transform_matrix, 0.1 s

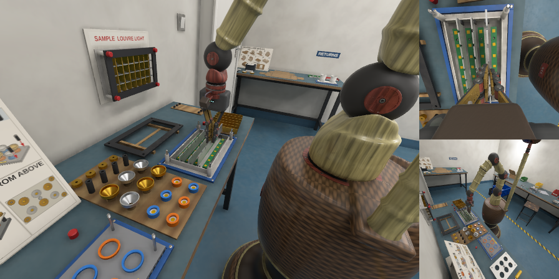R 425 -6 72, 1 -5 -100, -99 -16 -1, 2. Base. Camera 149 530 412, 41 -76 -50, -86 -50 7
matrix: 0.159 -0.987 0.014 0.425 -0.986 -0.160 -0.051 -0.006 0.052 -0.005 -0.999 0.072; gripper: 0.002
base: 0.000 0.000 0.000

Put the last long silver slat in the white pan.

matrix: 0.159 -0.987 0.013 0.425 -0.986 -0.160 -0.051 -0.008 0.052 -0.005 -0.999 0.072; gripper: 0.000
